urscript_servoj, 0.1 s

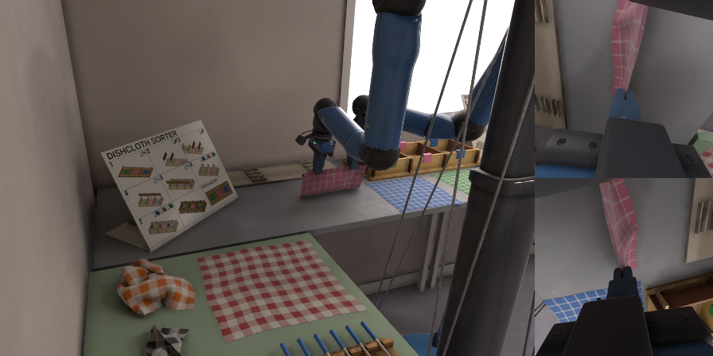R joints -41 13 87 -6 -93 -50, 445 74 107, 16 0 -99, 99 1 16, 2. L joints -1 -4 108 0 -95 -89, 443 213 107, 16 0 -99, -99 -1 -16, 2. Torso joints 787. Base. Camera -774 823 629, 87 -31 -38, -33 -94 0
servoj([-0.7211, 0.2293, 1.5238, -0.1062, -1.6280, -0.8731]) # right
rq_move(249) # right
servoj([-0.0103, -0.0772, 1.8919, -0.0026, -1.6495, -1.5537]) # left
rq_move(249) # left
set_torso([0.787])
set_base([0.000, 0.000, 0.0000])

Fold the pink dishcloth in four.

servoj([-0.7709, 0.1614, 1.5791, -0.1555, -1.5734, -0.8244]) # right
rq_move(255) # right
servoj([-0.0172, -0.1676, 1.9461, -0.0101, -1.5476, -1.5476]) # left
rq_move(255) # left
set_base([0.000, 0.000, 0.0002])
